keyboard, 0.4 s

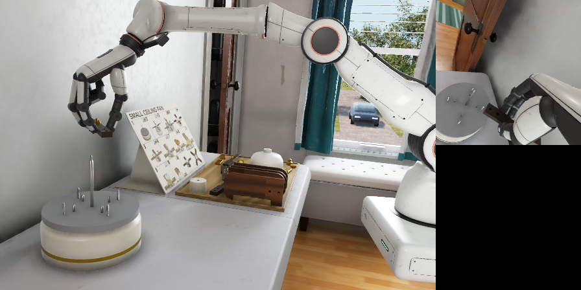R -271 175 909, 0 100 -1, -88 -1 -47, 19, tips 21 44 177, 34 85 178, 9 85 177, -15 61 80, -31 60 73. Base. Camera 432, 1 23 97, 100 -5 0

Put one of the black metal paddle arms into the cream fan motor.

> x15 B 18 30 0.0
